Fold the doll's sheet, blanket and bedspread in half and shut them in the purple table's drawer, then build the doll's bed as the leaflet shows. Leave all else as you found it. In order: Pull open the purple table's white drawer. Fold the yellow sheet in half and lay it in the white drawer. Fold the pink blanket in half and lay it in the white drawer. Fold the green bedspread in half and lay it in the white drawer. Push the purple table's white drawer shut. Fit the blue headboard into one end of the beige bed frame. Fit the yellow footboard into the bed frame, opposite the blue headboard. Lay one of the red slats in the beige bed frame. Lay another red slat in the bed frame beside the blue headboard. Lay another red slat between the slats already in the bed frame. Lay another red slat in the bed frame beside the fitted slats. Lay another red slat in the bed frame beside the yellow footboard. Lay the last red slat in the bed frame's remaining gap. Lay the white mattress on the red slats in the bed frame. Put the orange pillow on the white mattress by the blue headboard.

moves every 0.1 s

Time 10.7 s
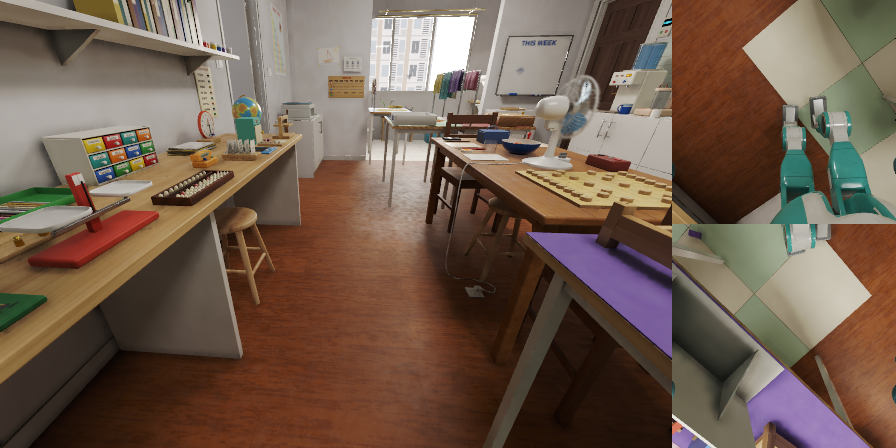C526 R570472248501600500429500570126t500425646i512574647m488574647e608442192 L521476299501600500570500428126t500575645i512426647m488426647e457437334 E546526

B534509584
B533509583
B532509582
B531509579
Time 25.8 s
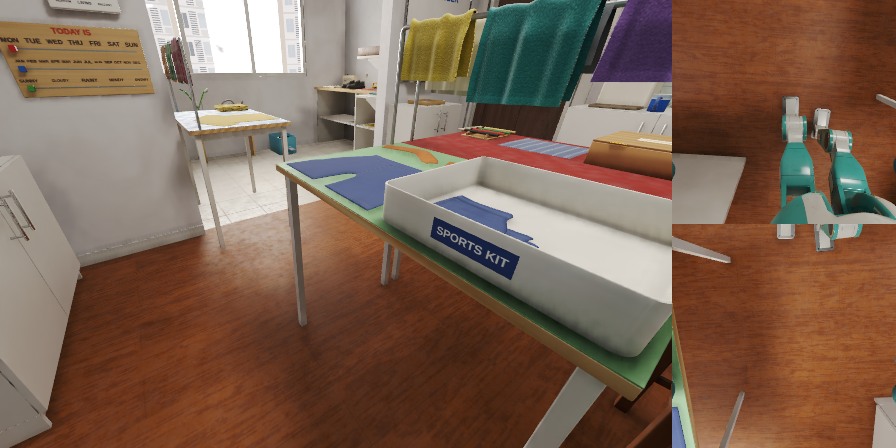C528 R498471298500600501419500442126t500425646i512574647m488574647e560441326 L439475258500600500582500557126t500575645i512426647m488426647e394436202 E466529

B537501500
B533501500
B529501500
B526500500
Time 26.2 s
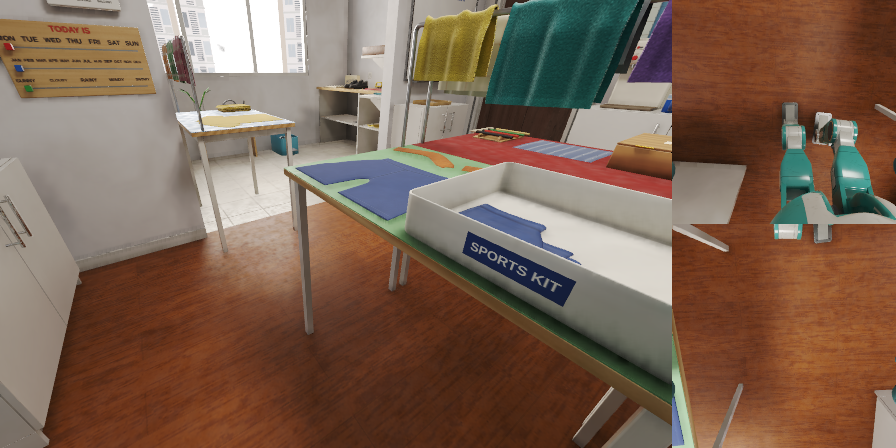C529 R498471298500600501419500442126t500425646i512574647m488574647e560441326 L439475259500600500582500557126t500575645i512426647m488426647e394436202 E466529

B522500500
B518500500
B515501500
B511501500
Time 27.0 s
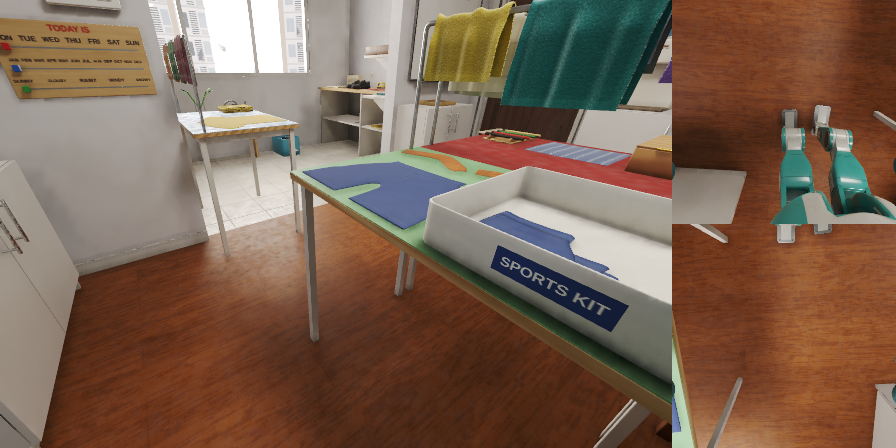C529 R498471298500600501419500442126t500425646i512574647m488574647e560441326 L439475259500600500582500557126t500575645i512426647m488426647e394436202 E466529

hold
hold
hold
hold
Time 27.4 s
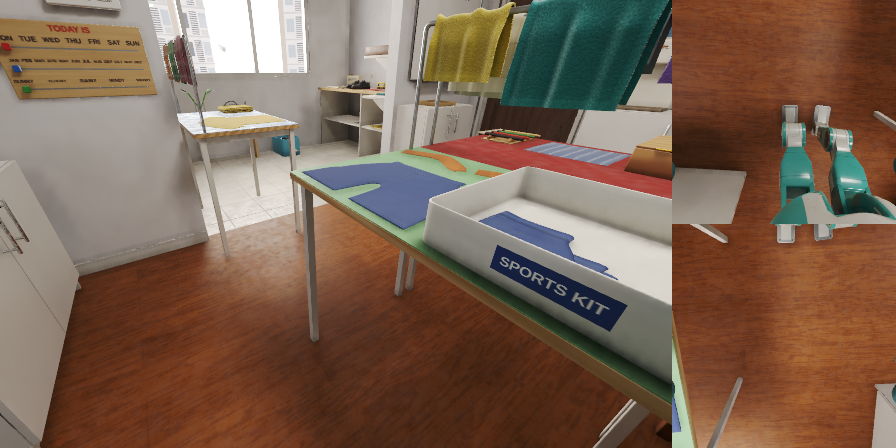C528 R498471298500600501419500442126t500425646i512574647m488574647e560441326 L439475259500600500582500557126t500575645i512426647m488426647e394436202 E466529

hold
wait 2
B501500500
B504500500
B508500500
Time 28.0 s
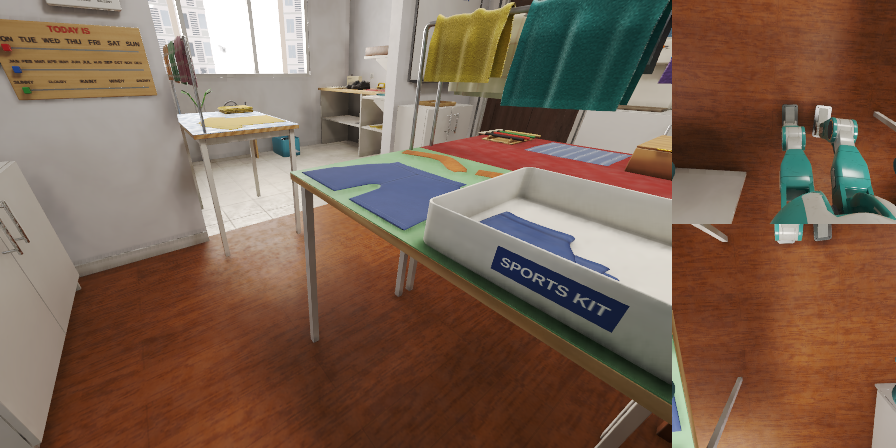C528 R498471298500600501419500442126t500425646i512574647m488574647e560442326 L439475258500600501582500557126t500575645i512426647m488426647e394436202 E466529

B513501500
B518501500
B523501500
B528501500
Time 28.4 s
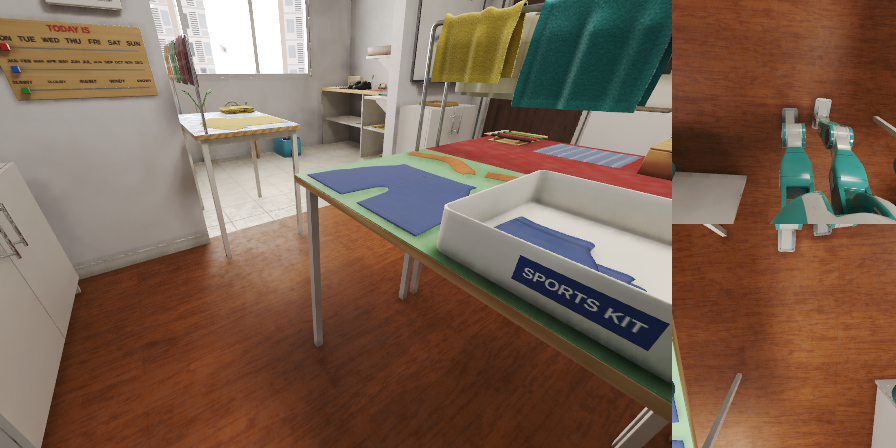C528 R498471298500600501419500442126t500425646i512574647m488574647e561442325 L439475258500600501582500557126t500575645i512426647m488426647e395436201 E466529

B532501500
B536501500
B540502500
B544502500
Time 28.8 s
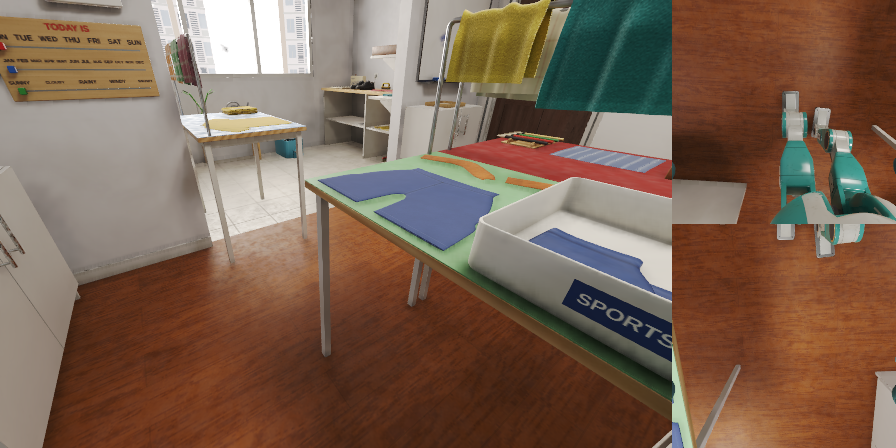C528 R498471298500600501419500442126t500425646i512574647m488574647e562442324 L439475258500600501582500557126t500575645i512426647m488426647e395436200 E466529

B548502500
B552502500
B555502500
B558502500
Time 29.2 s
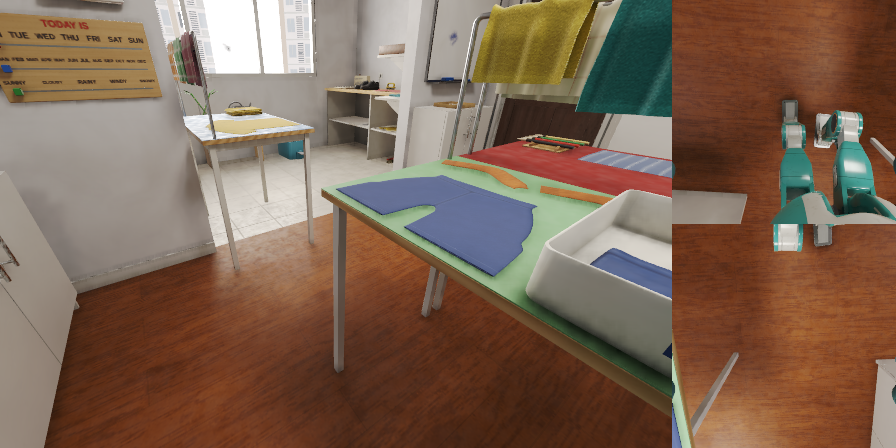C528 R498471298500600501419500442126t500425646i512574647m488574647e562441324 L439475258500600501582500557126t500575645i512426647m488426647e396436199 E466529

B561503500
B564503500
B566503500
B568502500
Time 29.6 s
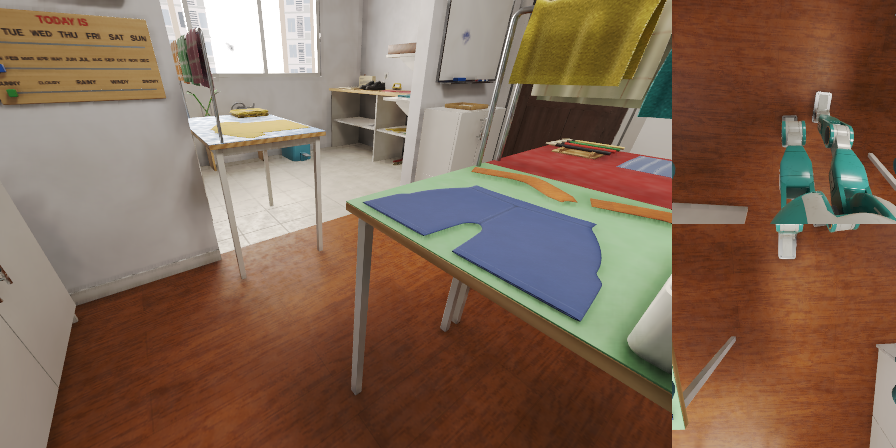C528 R498471298500600501419500442126t500425646i512574647m488574647e563441323 L439475258500600501582500557126t500575645i512426647m488426647e396436199 E466529

B571503500
B572503500
B574503500
B575503500
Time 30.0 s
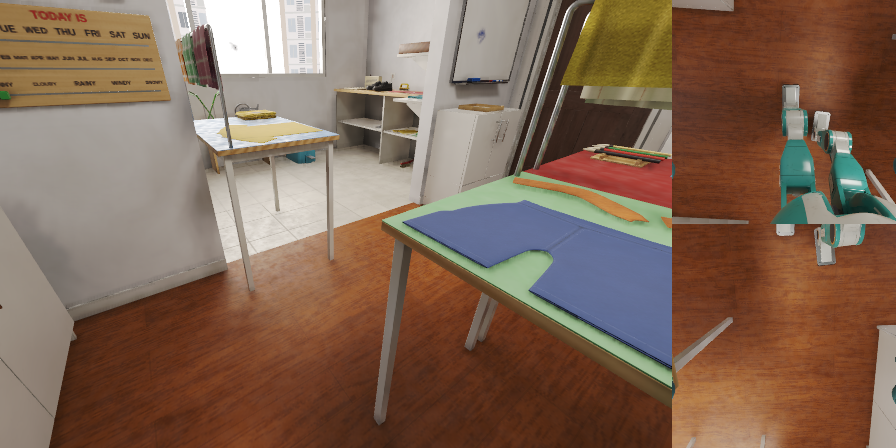C528 R498471298500600501419500442126t500425646i512574647m488574647e563442323 L439475258500600501582500557126t500575645i512426647m488426647e397436199 E466529

B575503500
B576503500
B577503500
B577503500
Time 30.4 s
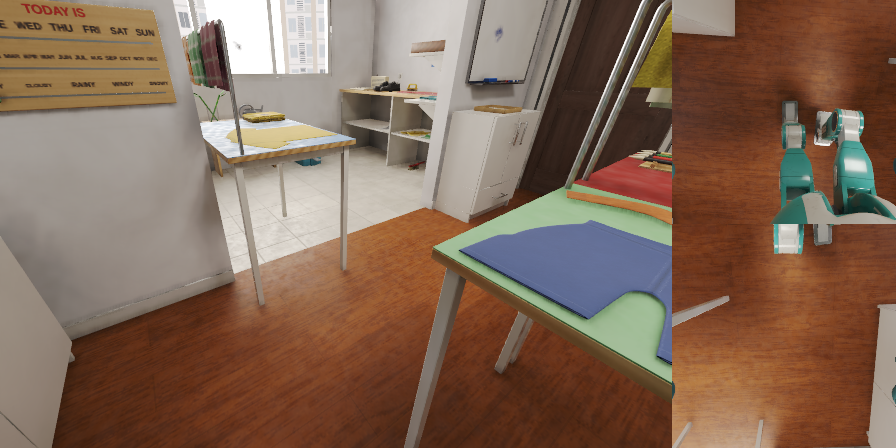C528 R498471298500600501419500442126t500425646i512574647m488574647e563441323 L439475258500600501582500557126t500575645i512426647m488426647e397436198 E466529

B575503500
B574503500
B574503500
B573503500
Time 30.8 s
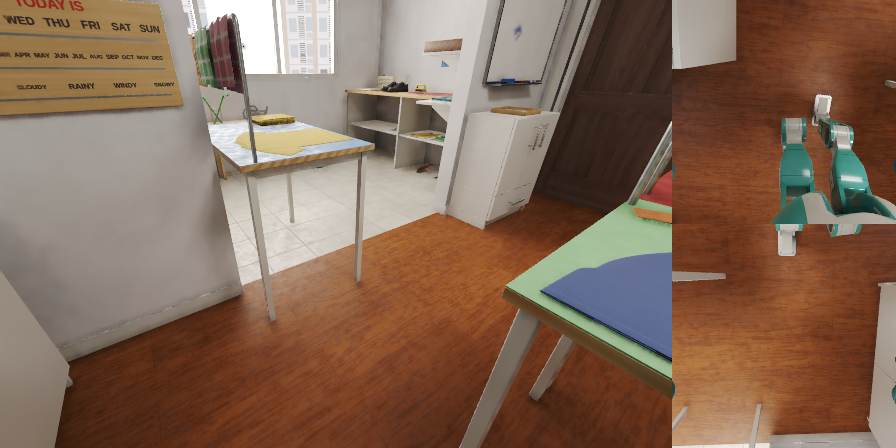C528 R498471298500600501419500442126t500425646i512574647m488574647e560441326 L439475258500600501582500557126t500575645i512426647m488426647e394436202 E466529

B571503500
B569503500
B567503500
B565502500
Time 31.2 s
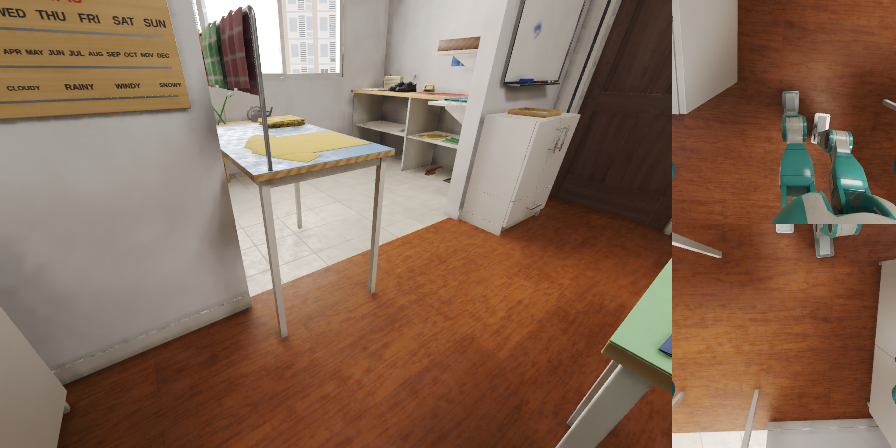C528 R498471298500600501419500442126t500425646i512574647m488574647e562441323 L439475258500600501582500557126t500575645i512426647m488426647e396436199 E466529

B562502500
B559502500
B555502500
B552502500
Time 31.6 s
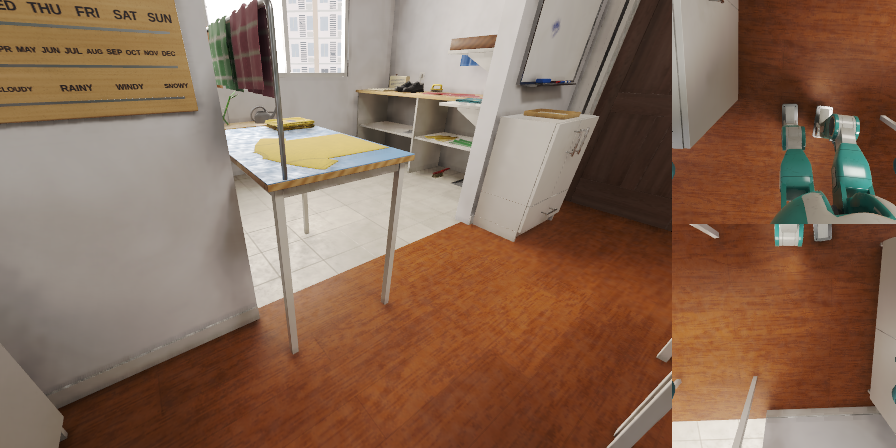C528 R498471298500600501419500442126t500425646i512574647m488574647e562441324 L439475259500600500582500557126t500575645i512426647m488426647e396436199 E466529

B549502500
B545502500
B542502500
B537502500
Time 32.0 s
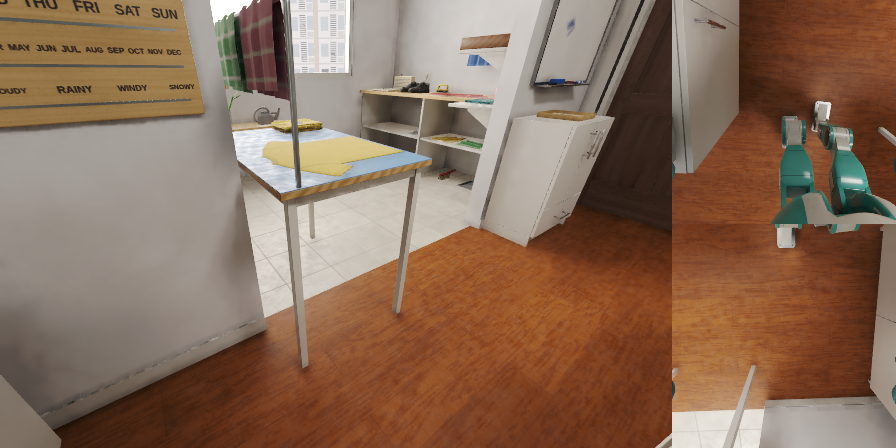C529 R498471298500600501419500442126t500425646i512574647m488574647e562441324 L439475259500600500582500557126t500575645i512426647m488426647e395436200 E466529

B532501500
B528501500
B524501500
B519501500
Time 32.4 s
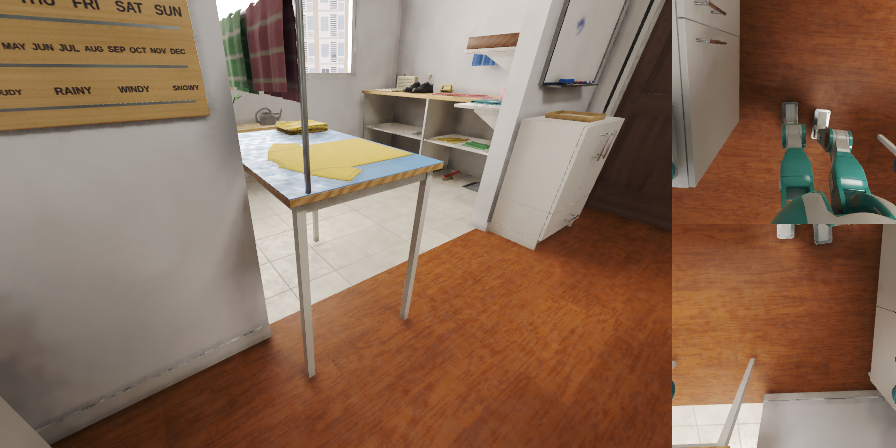C529 R498471298500600501419500442126t500425646i512574647m488574647e561441325 L439475259500600500582500557126t500575645i512426647m488426647e395436201 E466529

B515501500
B510500500
hold
B502500497
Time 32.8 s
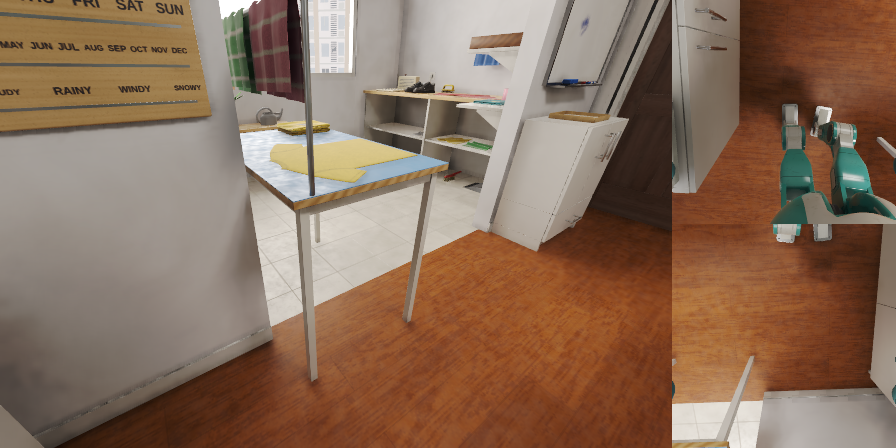C529 R498471298500600501419500442126t500425646i512574647m488574647e560441326 L439475259500600500582500557126t500575645i512426647m488426647e394436201 E466529

B504501491
B507502482
B511504473
B515504464
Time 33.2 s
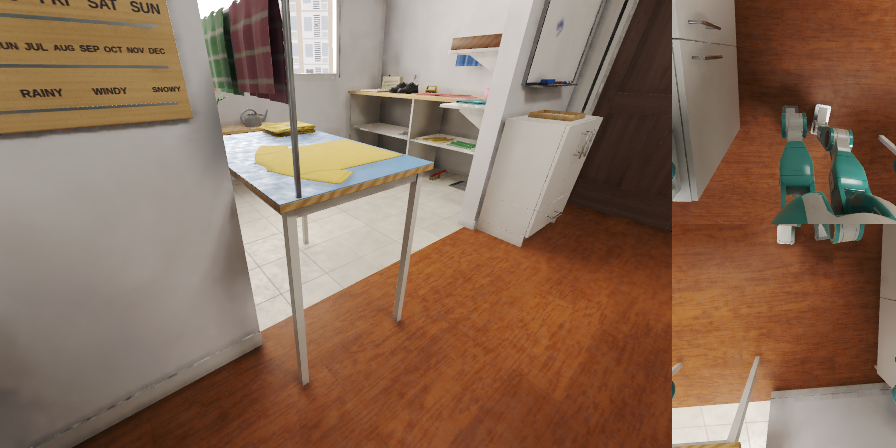C528 R498471298500600501419500442126t500425646i512574647m488574647e559442326 L439475259500600500582500557126t500575645i512426647m488426647e395436200 E466529

B519505456
B522505449
B524506442
B527506435
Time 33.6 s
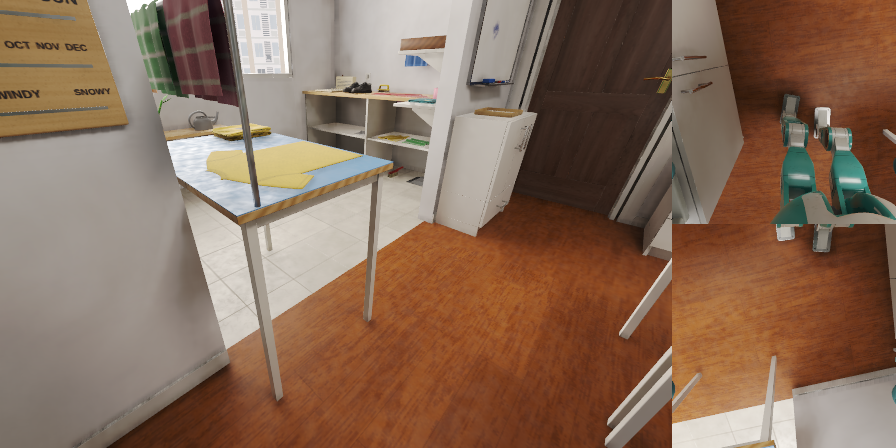C528 R498471298500600501419500442126t500425646i512574647m488574647e559441326 L439475259500600500582500557126t500575645i512426647m488426647e395436198 E466529

B529507429
B531507425
B532507422
B533507419
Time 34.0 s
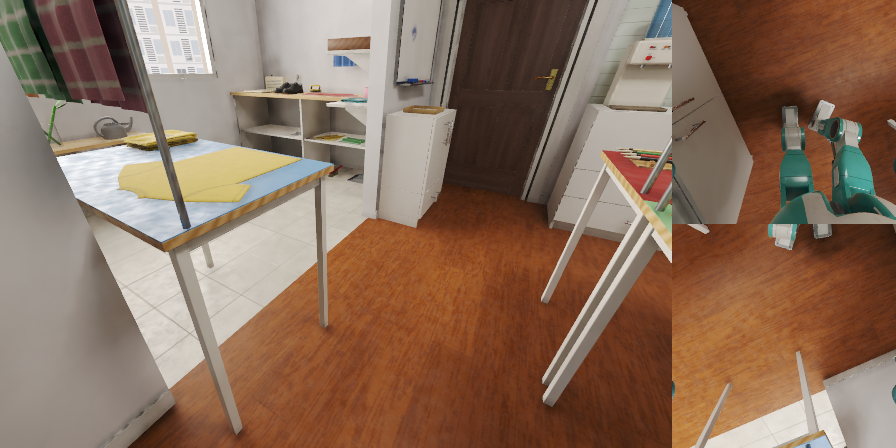C528 R498471298500600501419500442126t500425646i512574647m488574647e558441326 L439475258500600500582500557126t500575645i512426647m488426647e396436197 E466529

B534507417
B535507417
B534507418
B534508419
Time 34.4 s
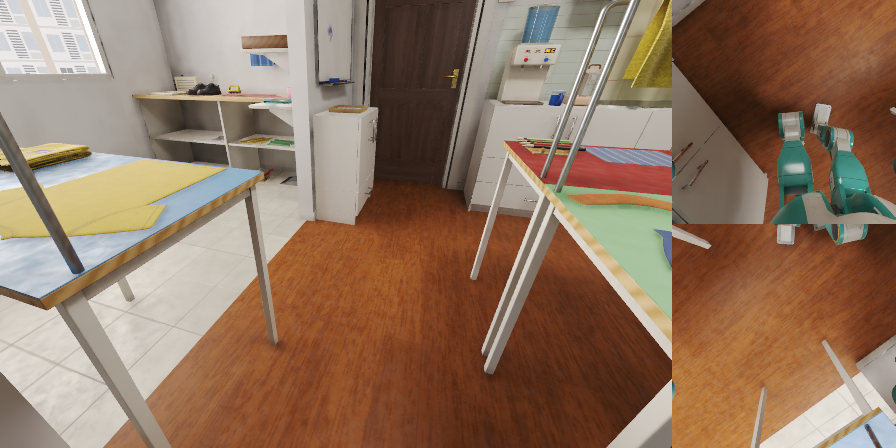C528 R498471298500600501419500442126t500425646i512574647m488574647e561441326 L439475259500600500582500557126t500575645i512426647m488426647e394436202 E466529

B533507421
B531507425
B529507429
B527506434
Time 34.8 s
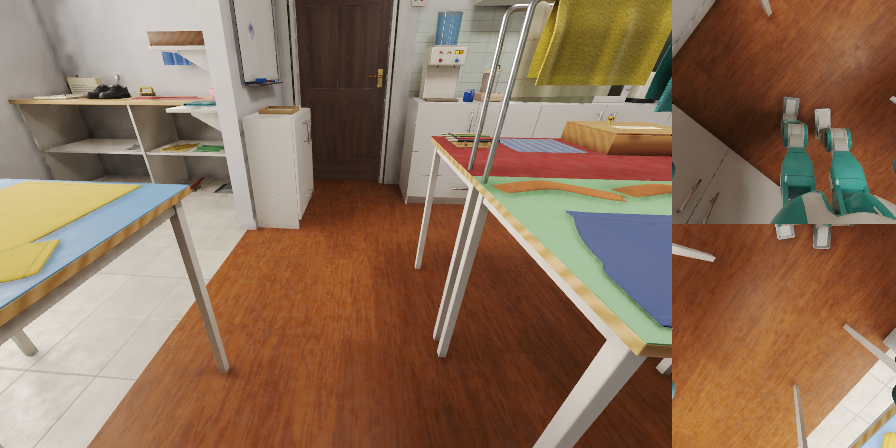C528 R498471298500600501419500442126t500425646i512574647m488574647e559441326 L439475259500600500582500557126t500575645i512426647m488426647e396436198 E466529

B525505440
B522505447
B518505455
B515504462
